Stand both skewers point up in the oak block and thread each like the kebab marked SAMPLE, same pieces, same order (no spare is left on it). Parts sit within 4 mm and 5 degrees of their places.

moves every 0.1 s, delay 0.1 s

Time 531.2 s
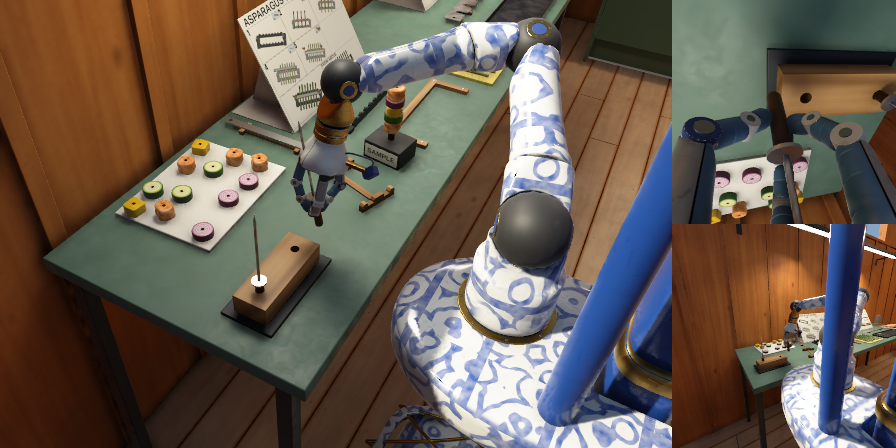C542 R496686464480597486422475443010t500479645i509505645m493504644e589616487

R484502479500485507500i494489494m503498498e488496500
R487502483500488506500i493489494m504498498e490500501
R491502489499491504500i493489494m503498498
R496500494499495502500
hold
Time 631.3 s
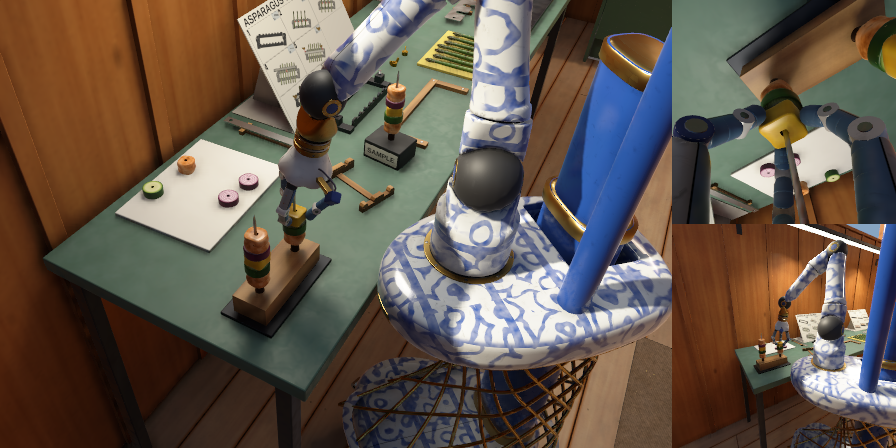C542 R489682455481598504402481499037t500473646i522512646m476513646e562568465

R500493499t500498500i502501500m498501500
R500487500t500495500i506504500m496502500
R500474500t500495500m495503500
R499462500
R499453501i503502500e524508522
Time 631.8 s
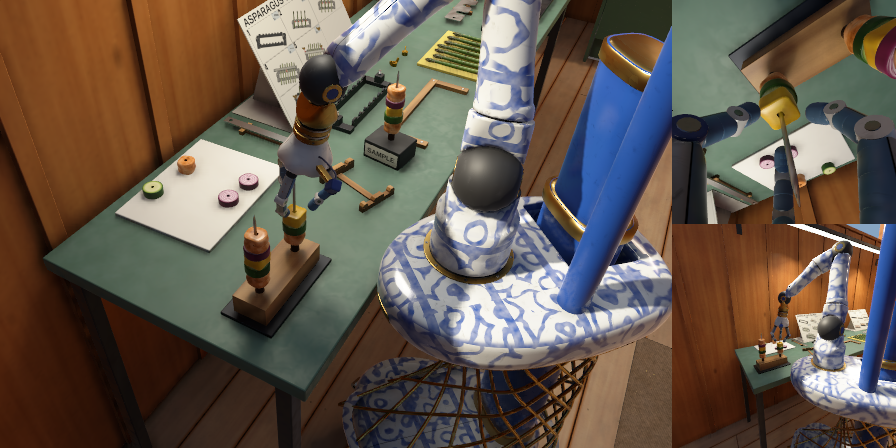C542 R489673455481598504402481499048t500467646i527515646m472515646e567569468

R496449504
R488454514500497498500m500501501
R479467524500495497500
R471491532500493496500e475502505
R469514535500492496500e464505510
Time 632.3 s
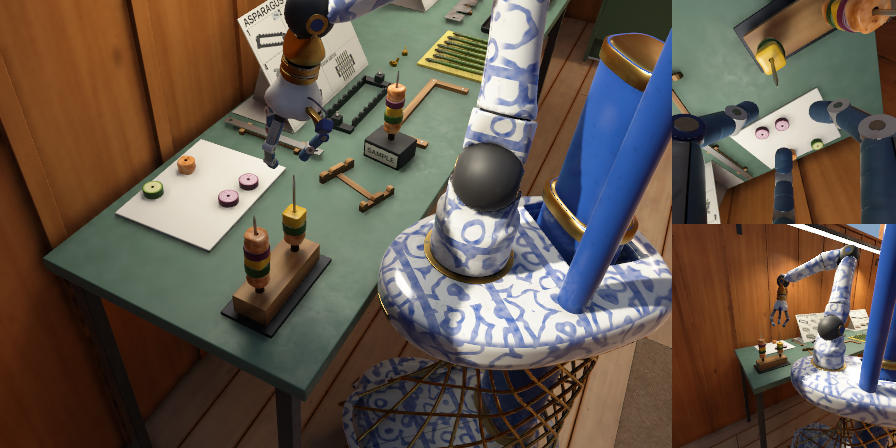C542 R484651462483599503402483494052t500466646i530517646m470517647e573572475

R469529534501491496500e461511518
R471535532501491497500
R473539530501491497500
R475541529501491497500
R476543527501491497500
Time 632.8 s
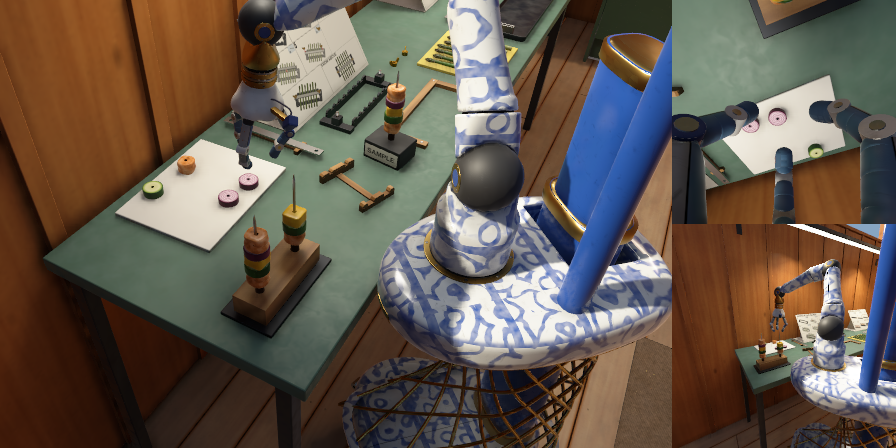C542 R469668480491600500403491478052t500466646i530517646m471517647e554579487

R476544526501491497500
R476544526502491497500
R476543526502491497500
R478540525501492498500
R481535521501493498500
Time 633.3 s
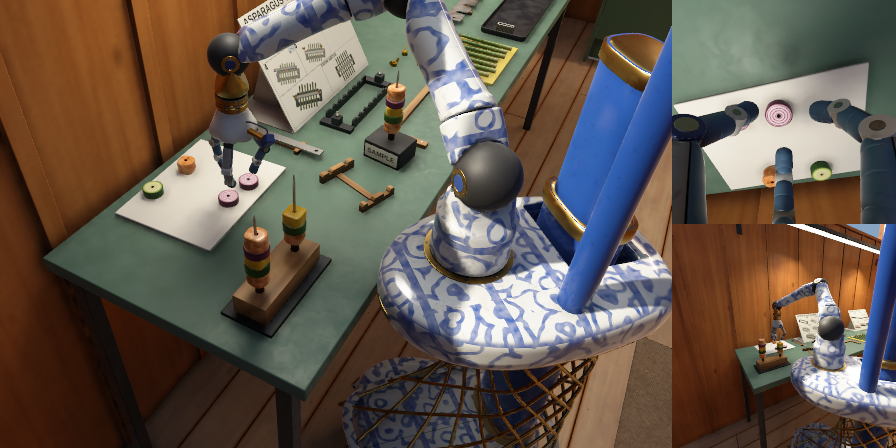C542 R457690494498600499407498463052t500466646i530517646m471517647e536598500

R487526515501495499500
R491517509501497499500
R496508505501498500500
hold
hold
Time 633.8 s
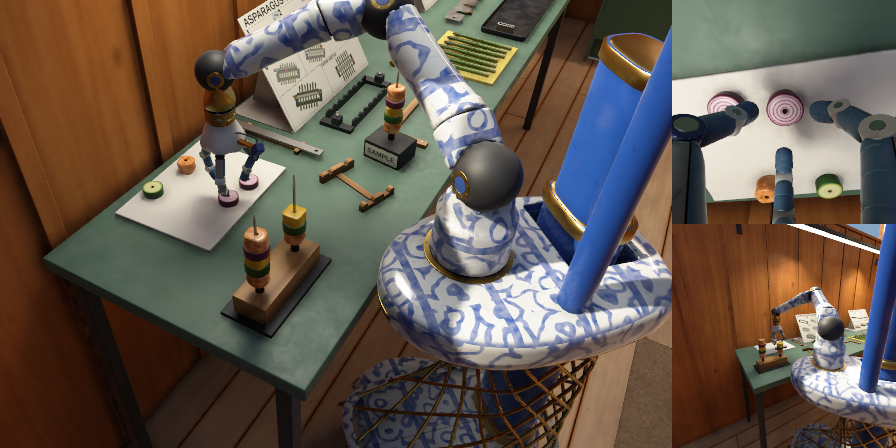C542 R452700500500600499410500457052t500466646i530517646m471517647e528609504

hold
R498505500
R497511500
R497519500
R497524501501500501500t500502501i498499501m503498500
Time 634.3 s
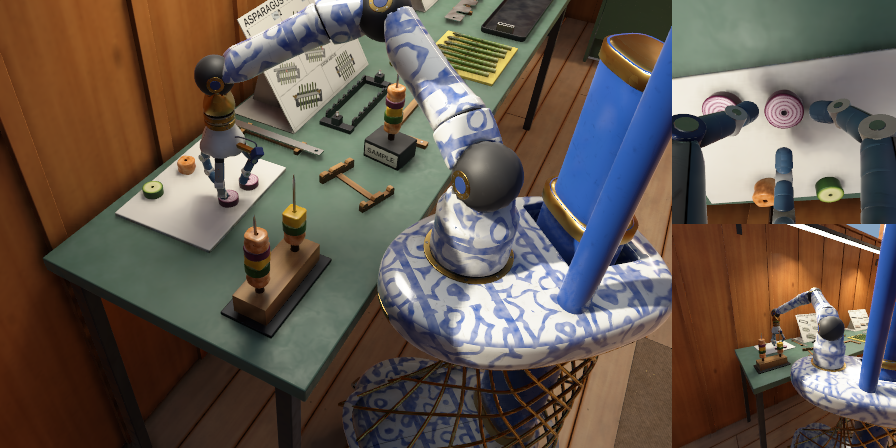C542 R451703500500600500410500457052t500466646i530517646m471517647e527610504

R498522501t500508501i494497501m505497500
R499516500t500510500i491495500
R500507500500500500500t500506500i495497500m505497500
R500502500t500501500i499500500m505497500
Rt500505498i495497498m505497498
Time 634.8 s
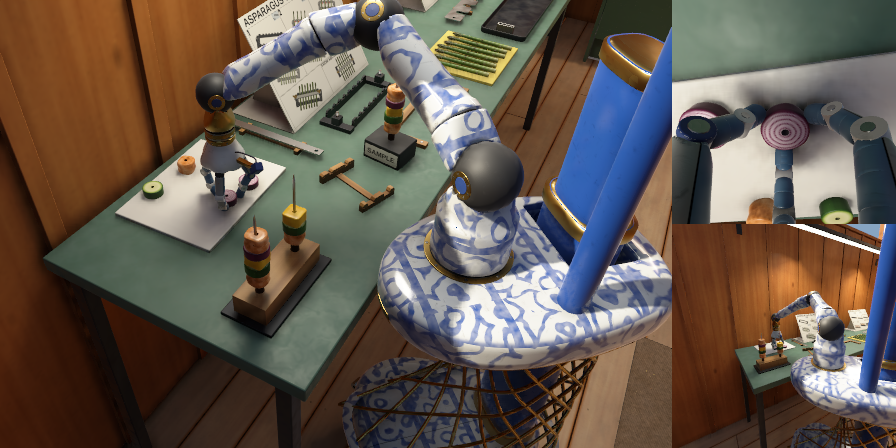C542 R451711501500600500410500457041t500473647i525515647m475514647e525615505

Rt500509497i490494496m509495496
Rt500512495i486492494m513493494
Rt500508497i490494496m509495496
R501499500
R500494500i491494497
R500487500
R501474499
R503462496
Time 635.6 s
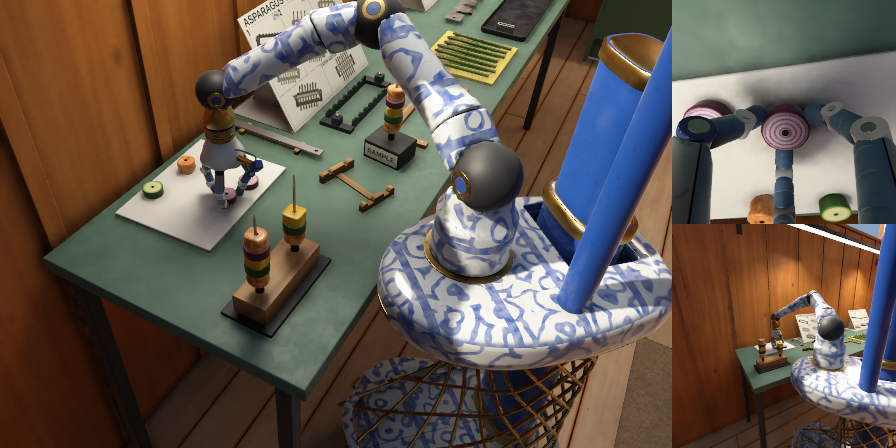C542 R451709501499600500410500457039t500474647i524514647m476514646e525614505

R508455490
R514453485t500509497i489493495m510494496
R519455479i487492495m511493496
R523458475t500510496m512493495e523465485
R524459472
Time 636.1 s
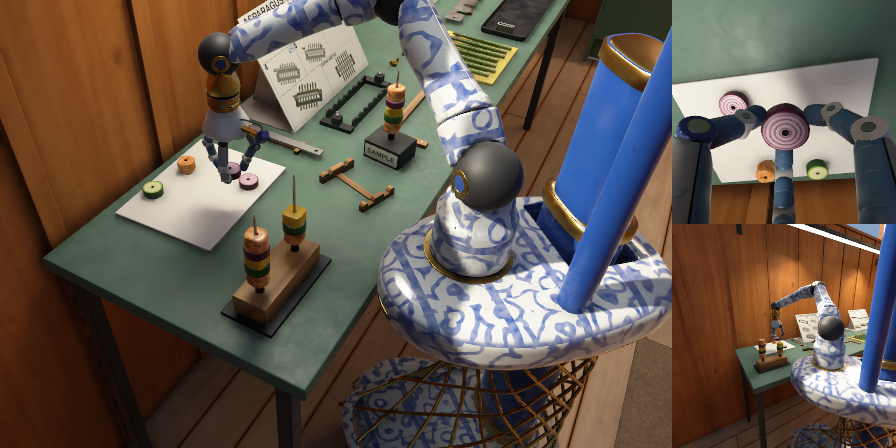C542 R456687495499600501410499456038t500474647i524514646m476514646e534600501

R525459472
R525459472499501499500
R525460472
R526461471
R527462471
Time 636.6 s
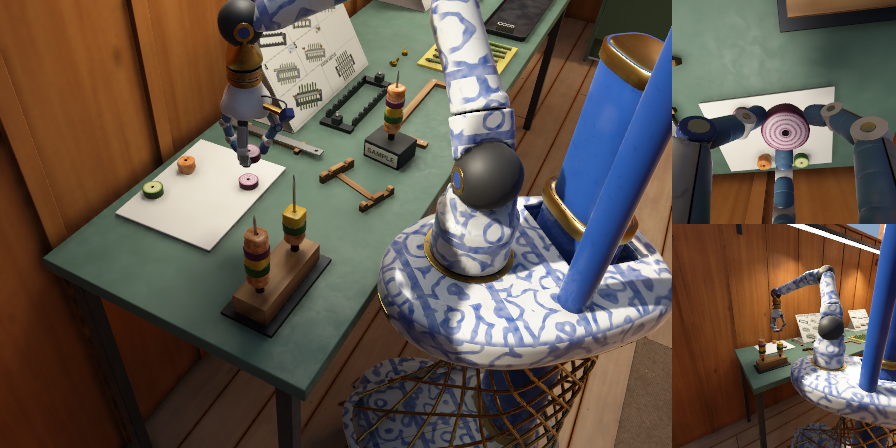C542 R469665479499600501410499457038t500474646i524514646m476514646e547583490

R528464469
R528467468
R528474468e525489484
R526481471e522495492
R520488479
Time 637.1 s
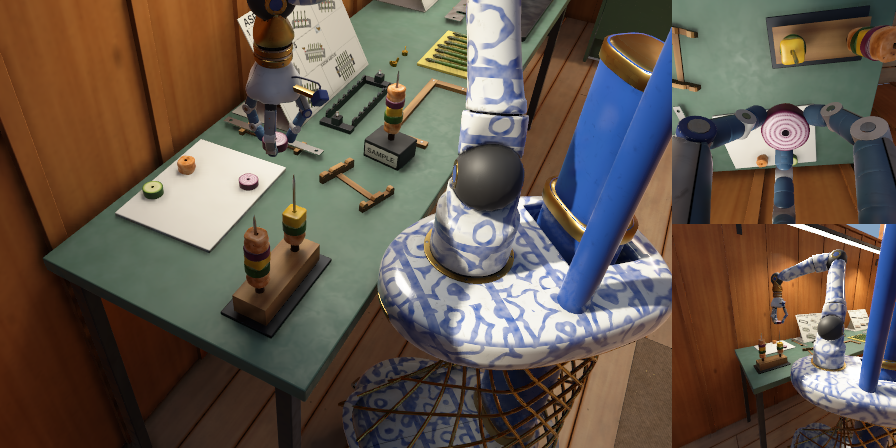C542 R483648463499600501410499457038t500474646i524514646m476514646e562573477

R513494486
R506498493
Rt500508497i490492496m510494496
Rt500507498i492493497m509495497
hold
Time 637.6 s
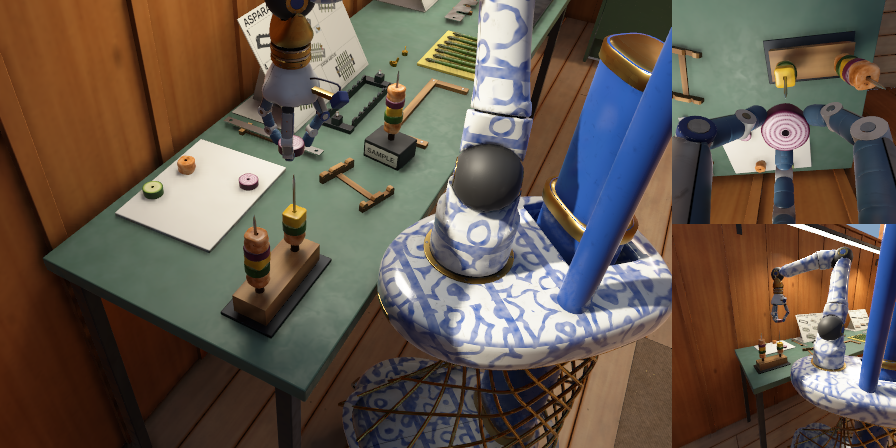C542 R489644456499600501410500457038t500474646i524514646m476514646e567572476

R500500500
R501504499m508496497
R501510498
R502517498
R503521498
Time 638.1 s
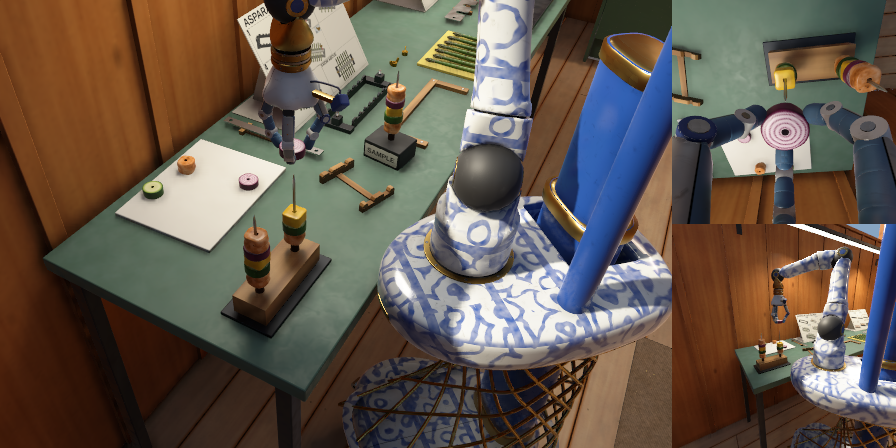C542 R489647455500600501410500457039t500474647i525514647m477514646e567572476

R502521498i490494496m508495497
R501519499t500509497i488493495m509494496
R500518500t500510497i487493495m511493496
R500518500t500511496m512493495
R500524500i487492495e492501502
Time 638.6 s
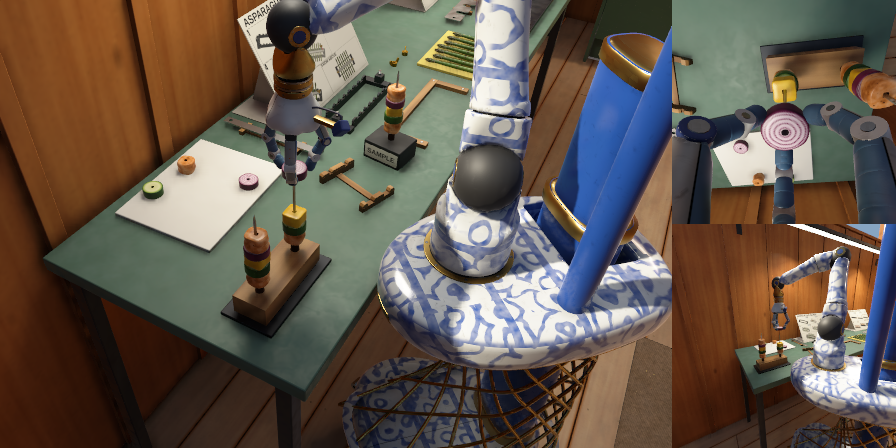C542 R490657455500600501410500457038t500474647i524514646m476514646e565572475

R500531500t500510496
R501535500
R501533499
R500524500
R500514500
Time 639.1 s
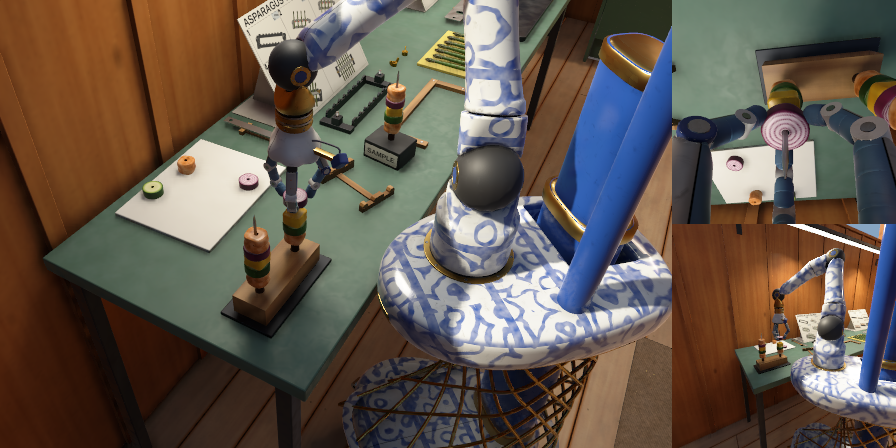C542 R490673455500600501410500457038t500474647i524514646m477514646e558572475

R500506500
R500502500t500508497i489492496m510494496
Rt500507498i491494497m508495497
hold
Rt500505498i493495497m506496498
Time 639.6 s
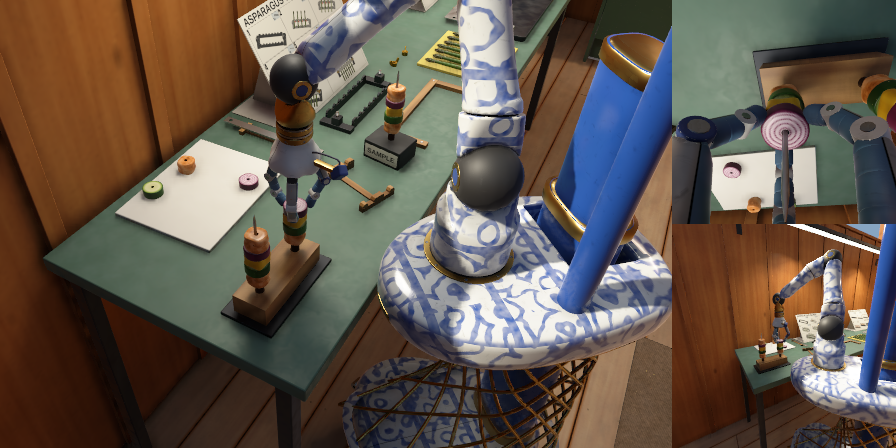C542 R490677455500600501410500457038t500474647i524514647m476514646e556572475

R500499500t500502499i498498499m502499499
Rt500500499i501500500m500501500
R500498500t500499500i501501500m499501500
R500497500t500498500i501501500m499501500
R500492500t500498500i502501500m498501500
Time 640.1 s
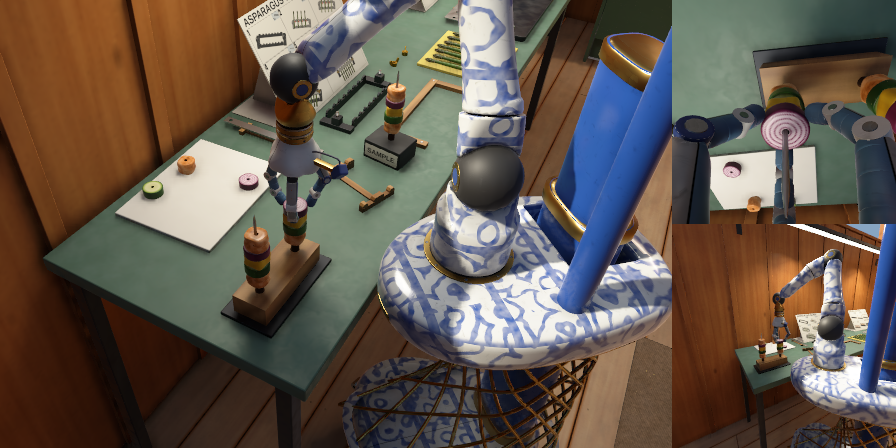C542 R490677455500600501410500457042t500472647i526515647m475515646e556572475

R500486500t500494500i504502500m495502500
R500473500t500495500i503502500m496502500
R499461501e518499502
R494453506
R487453514500501500500
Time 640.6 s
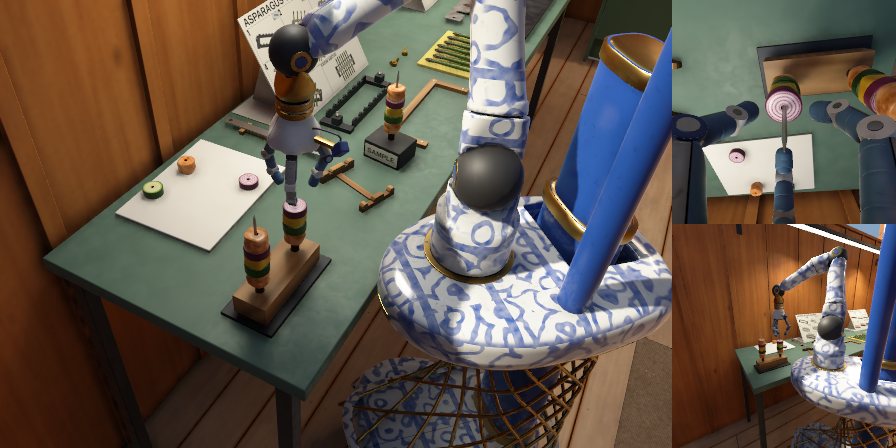C542 R489663455499600501410499457052t500466647i529517647m471517647e562571474

R477466524500503501500
R468481533501504501500
R463497539501504502500e474509513
R462508540501504502500
R464517540502504502500
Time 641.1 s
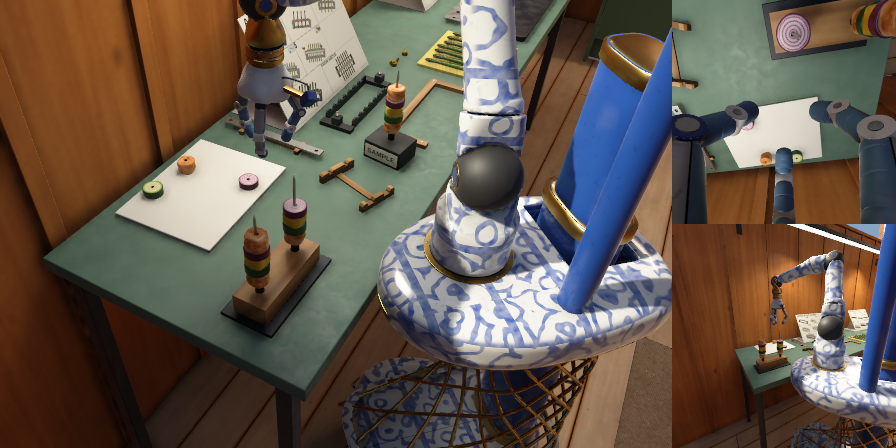C542 R475652471497600501408498462052t500466647i529517647m471517647e558573478

R464522537502504503500
R465526536502504504500
R466529536502504503500
R466531535502504503500
R467532534502504503500
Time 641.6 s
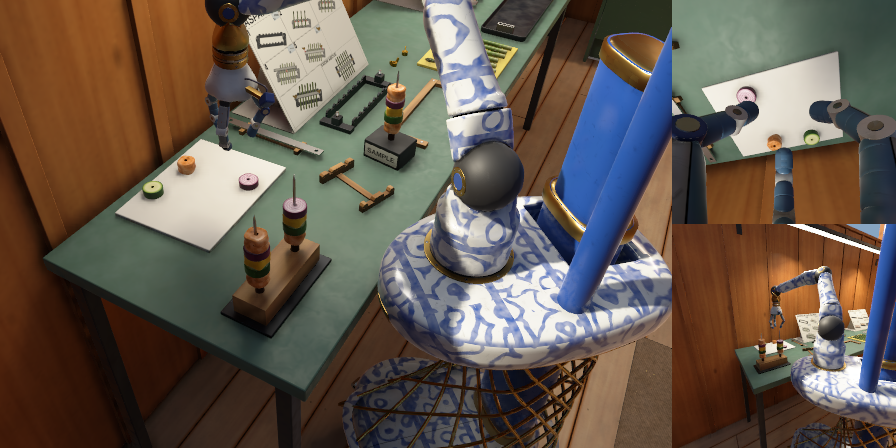C542 R458664491494600502405495469052t500466647i529517647m471517647e542585490

R468533534502504503500
R468533534502503503500
R467534533502503503500
R467534533502504504500
R468534533502504504500
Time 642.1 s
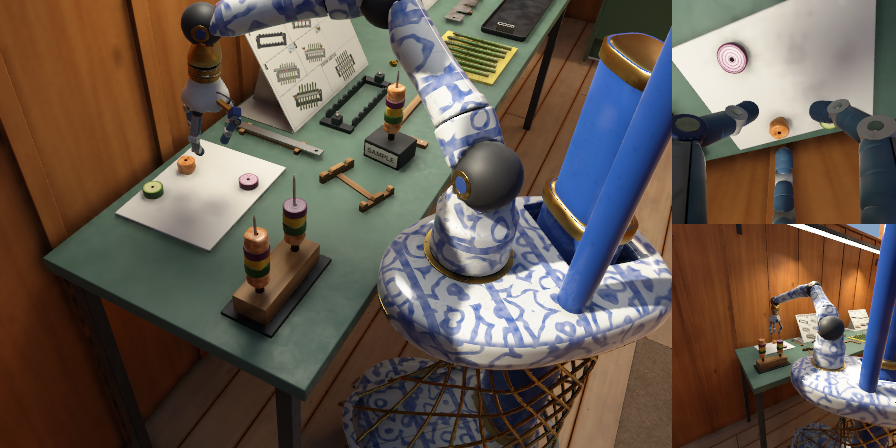C542 R441681509491600504403492475052t500466647i529517647m471517647e528602499

R468533533502504503500
R470530531502504503500
R473527527502503503500
R480520519502502502500
R487513512
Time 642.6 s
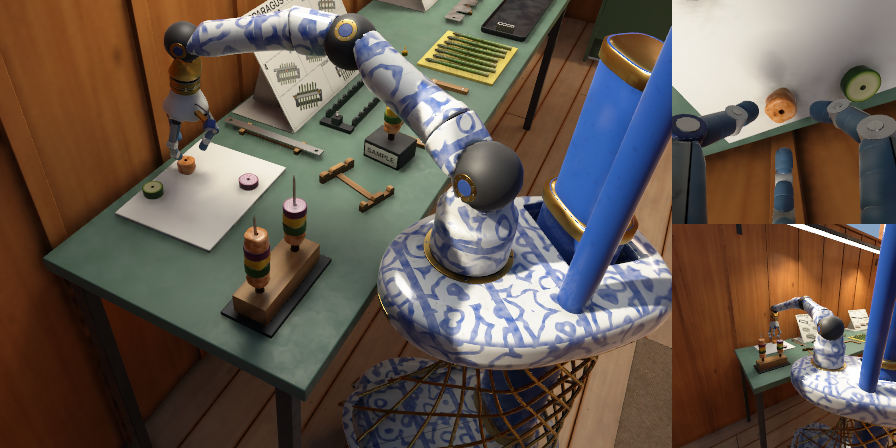C542 R427696525487599506402489482052t500466647i529517647m471517647e513622500

R494506506
R498502502
R500500500501500501500
hold
R500500500
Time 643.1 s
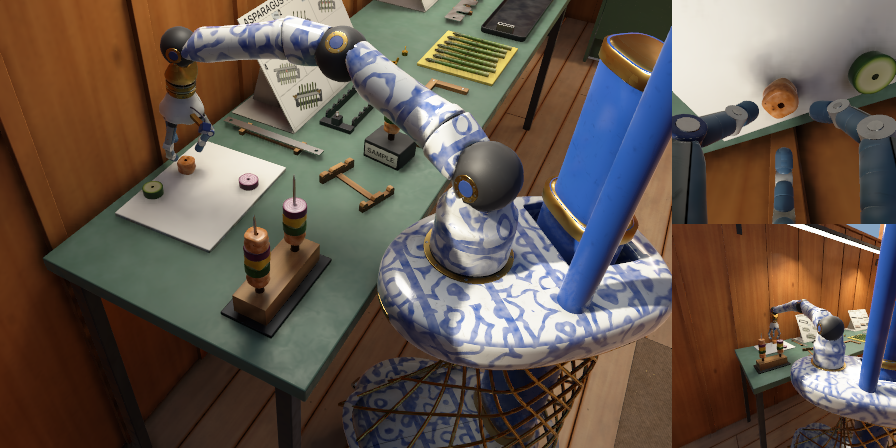C542 R425699528487599508402488482052t500466647i529517647m471517647e510627498

hold
R500505499
R501510499
R501518500
R501523500t500503500i497498500m502499500
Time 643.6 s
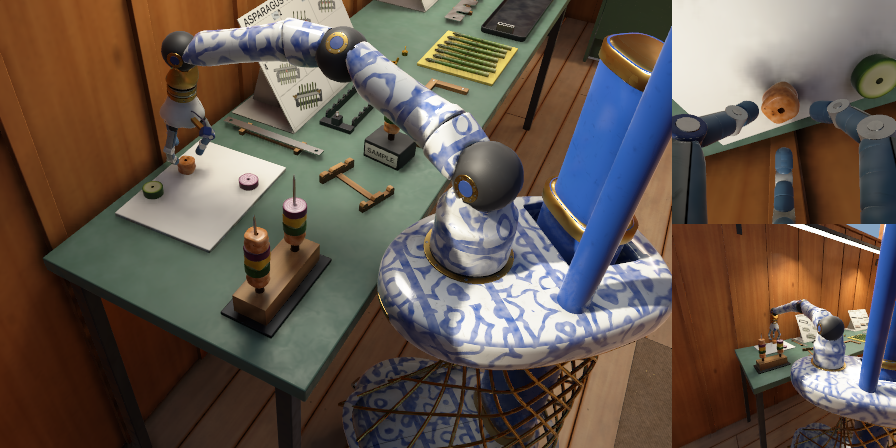C542 R425702528487599508402488482052t500466647i529517647m471517647e510628499

R501520500t500509500i492495500m507496500
R501513500t500512500i489493500m510494500
R501507500t500511500i490494500m510494500
Rt500504499i495497498m504497499
Rt500506497i492495496m508495496
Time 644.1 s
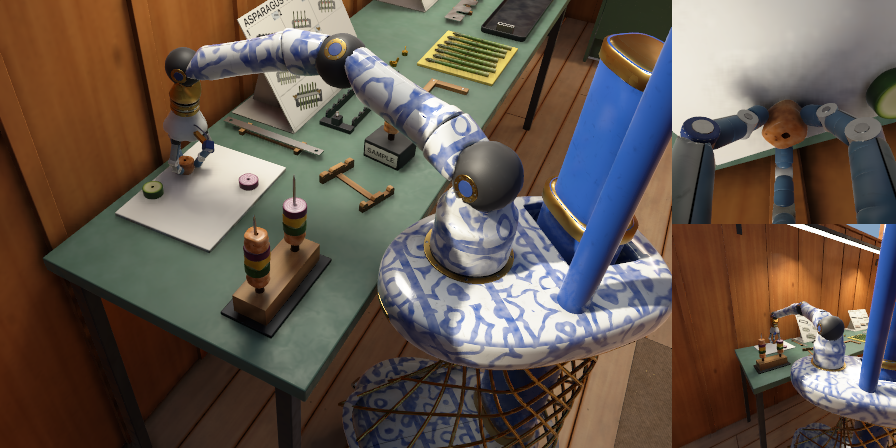C542 R425709528486599508402488482035t500476648i522513648m477513648e510631500

Rt500509495i487493493m513492493
Rm512493494
hold
Ri489493495
hold
R500499500
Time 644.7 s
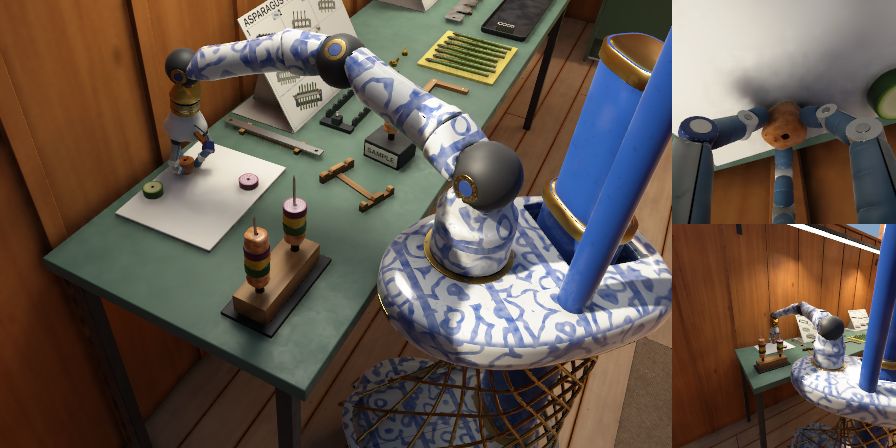C542 R425709528487599508402488482033t500476646i521512646m478513646e510631500

R500494500
R500487500
R501476499
R503466496
R511459489500501500500e514466499
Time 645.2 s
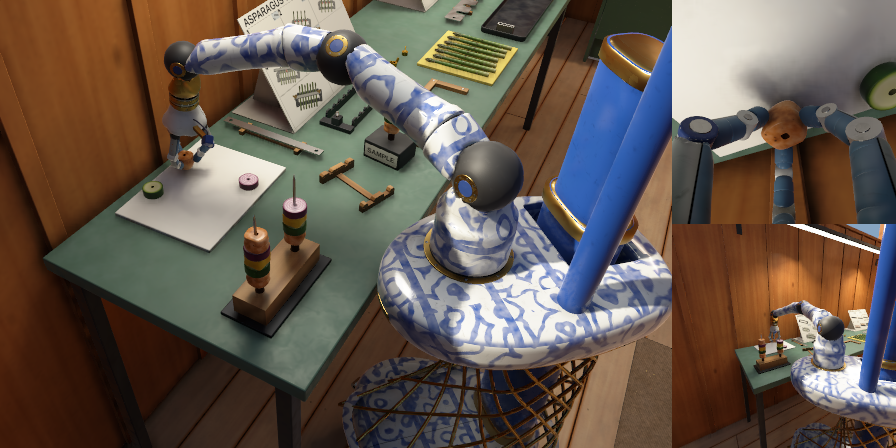C542 R425704527486599508402488482033t500476646i521512646m478512646e510629500

R519459481500502500500
R526464474500502500500
R530470469499502500500
R532473467499503499500
R532473467499503499500
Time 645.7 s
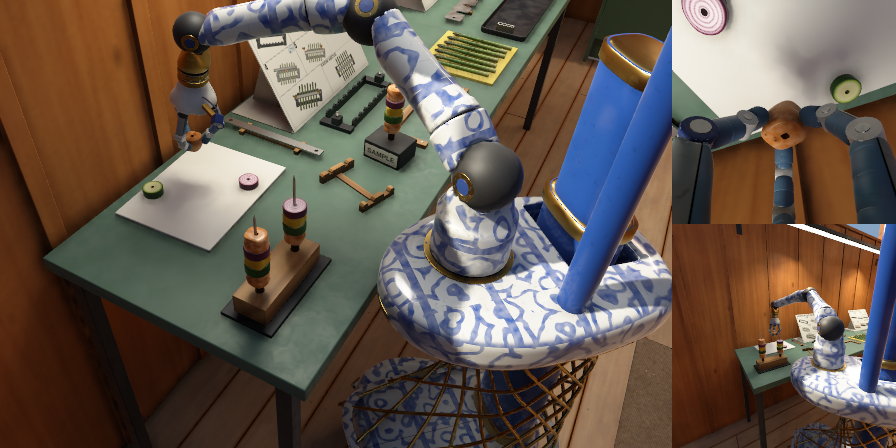C542 R435685517486599509402487485033t500476646i521512646m478512646e523608499

R532472467499503499500
R532472467
R531472466498502499500
R531473466498503499500
R532473467499503499500e528469475
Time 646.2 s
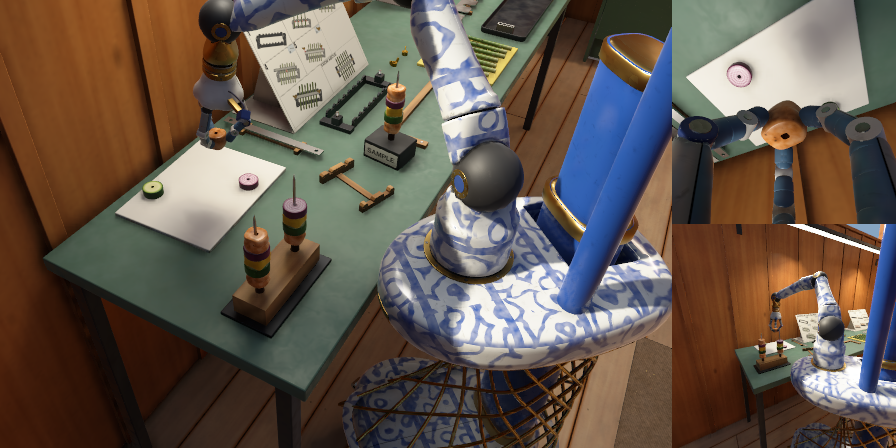C542 R451671499486599510401487489033t500476646i521512646m478512646e538589492

R532472467499503499500
R531472467
R531473467499502499500
R532474466499503499500
R532475465499503500500
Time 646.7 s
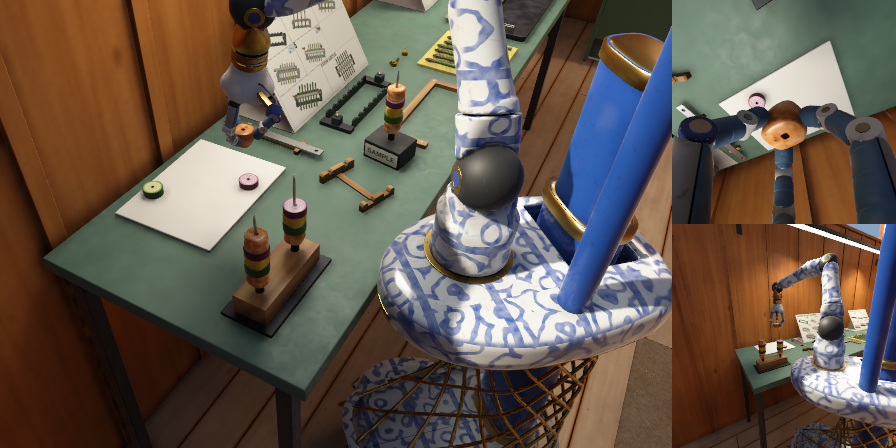C542 R467656481487599510401487493033t500476646i521512646m478512646e554573476

R533477465499503499500e533487472
R533480465e531497495
R531484468498502499500
R527487471
R520491479499501499500
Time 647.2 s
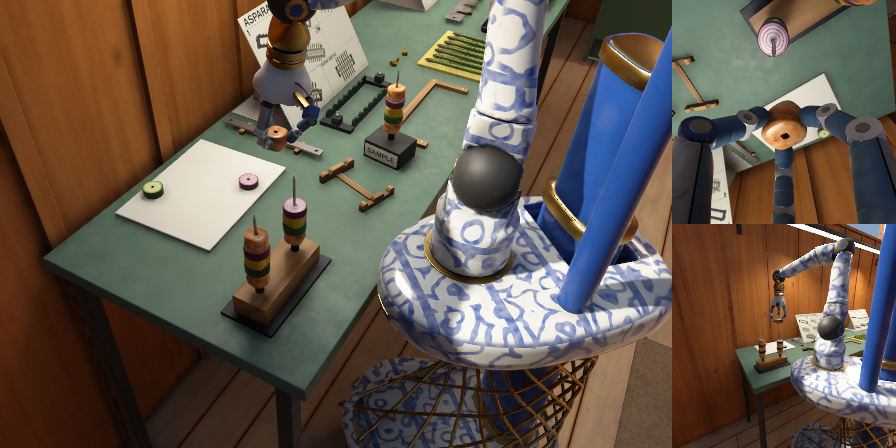C542 R483645462487599511401487498033t500476646i521512646m478512646e571568466

R512496487
R505498494
hold
R500499499
hold
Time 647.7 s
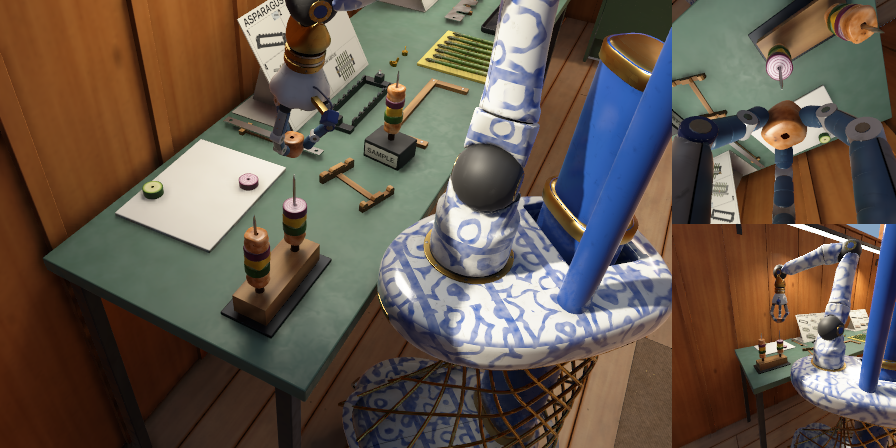C542 R489643456488599510401488499033t500476646i521512646m478512646e575569468

hold
hold
R501505499
R502512498
R502519498
R501523498e495499498
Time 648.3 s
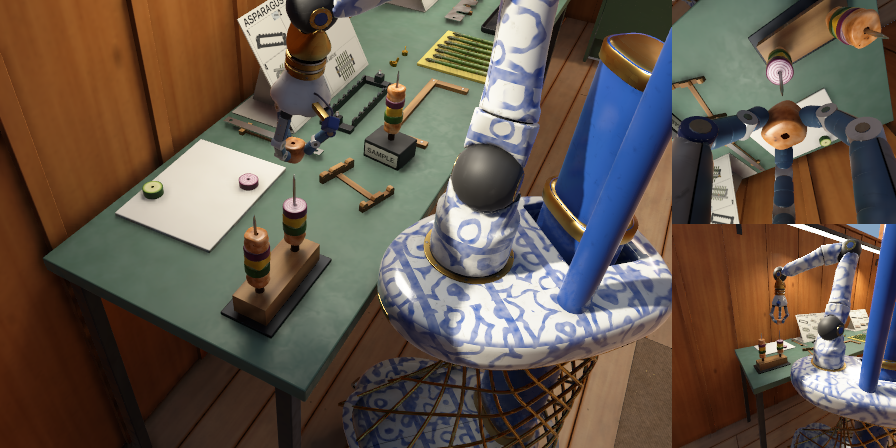C542 R490646455488599510401488499033t500476646i521512646m478512646e575569468

R501522499
R501519500
R501519500
R500523500
R500530500
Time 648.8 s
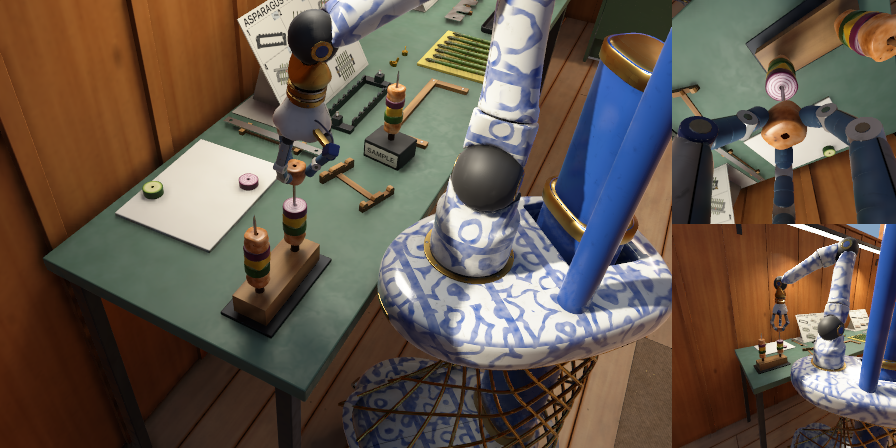C542 R490658455488599510401488499033t500476646i521512646m478512646e572568466

R500533500
R500526500
R500517500
R501508500
R500502500
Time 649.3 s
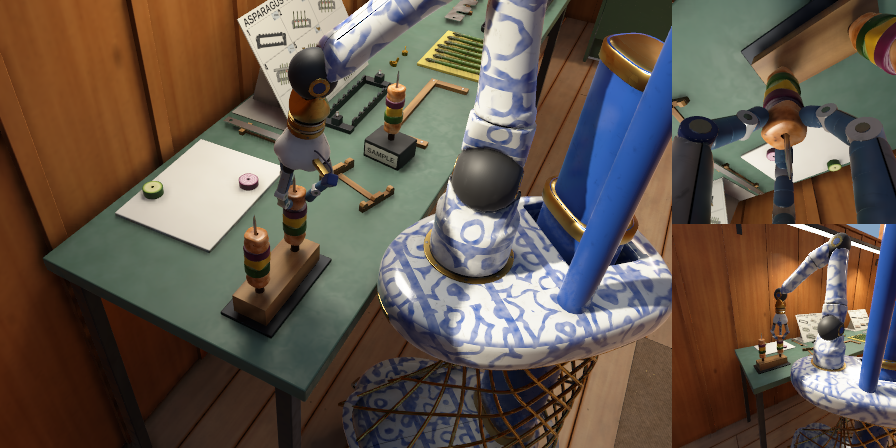C542 R490671455488599510401488499033t500476646i521512646m478512646e565566457

hold
R500499500500501500500
Re500501504
R500500500
hold
hold
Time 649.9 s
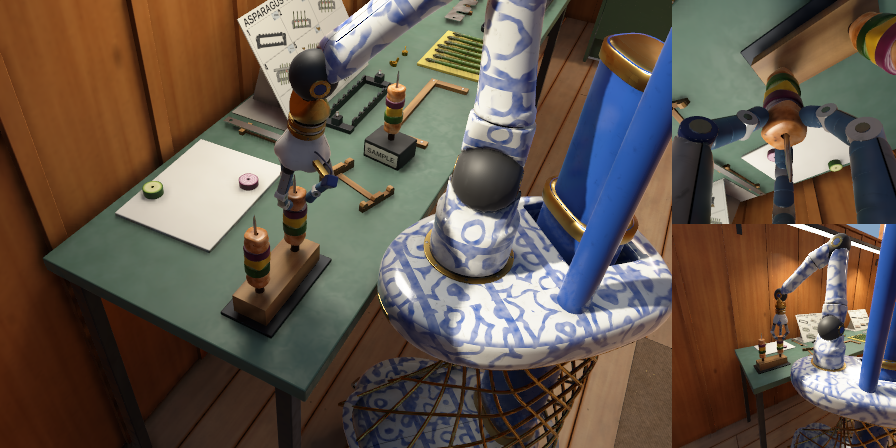C542 R490672455488599510401488500033t500476646i521512646m478512646e565566457

R500499500t500506498i491495496m508495497
Rt500502499i497498499m503498499
R500498500t500499500i501500500m499500500
R500497500t500499500i501501500m499501500
R500493500t500499500i501501500m499501500
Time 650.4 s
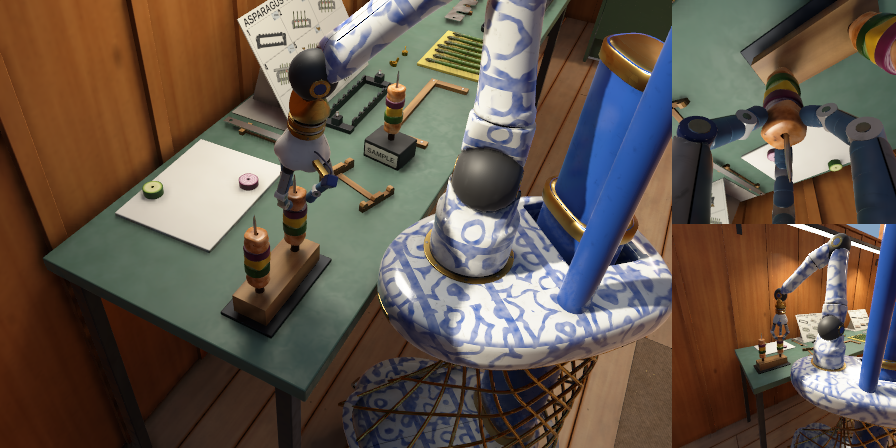C542 R490671455488599510401488500035t500475646i522512647m477513646e565566458

R500487500t500498500i502501500m498501500
R501474500t500494500i506503500m495503500
R503462499t500493500i506504500m494503500
R509455495m496503500
R516454491e523510525
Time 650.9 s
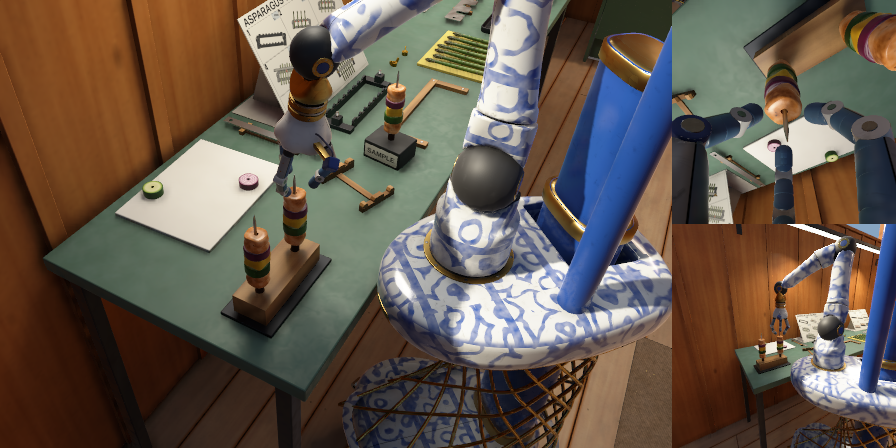C542 R490660455487599510401487500046t500469646i527515647m473516646e572568464

R523459488e522511524
R526468486
R521479488
R514489492
R506495496
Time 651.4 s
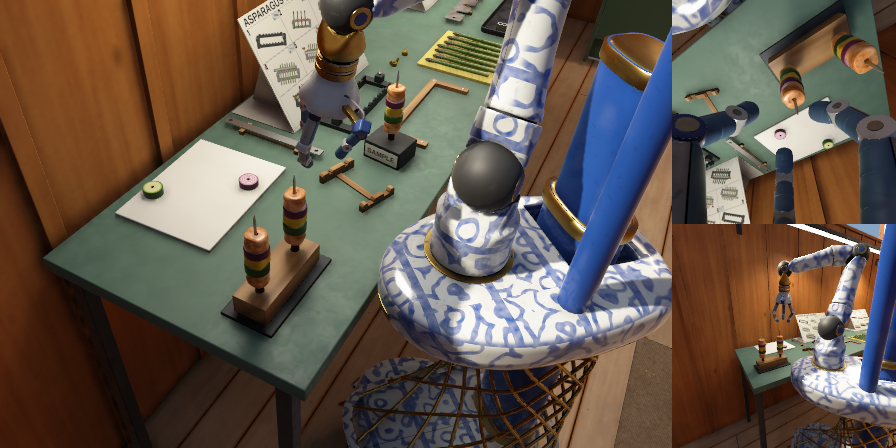C542 R501641449487599511401487500051t500466646i529517647m471517646e583573475

R502499499
hold
R500500500
hold
hold
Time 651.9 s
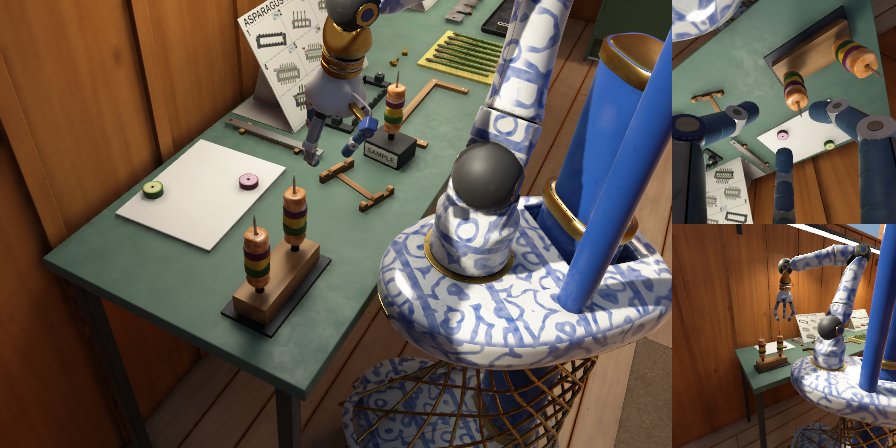C542 R503640448488599510401488500051t500466646i529517647m471517646e584573475

hold
hold
hold
hold
hold
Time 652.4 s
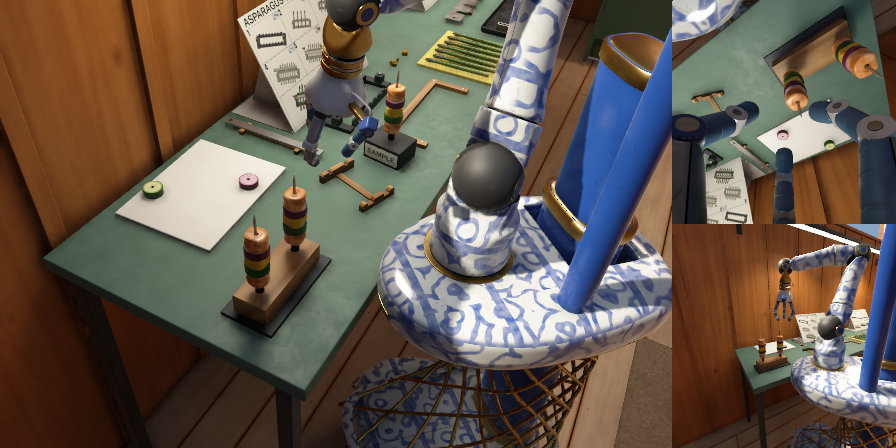C542 R503640448488599510401488500051t500466646i529517647m471517646e584573475

done
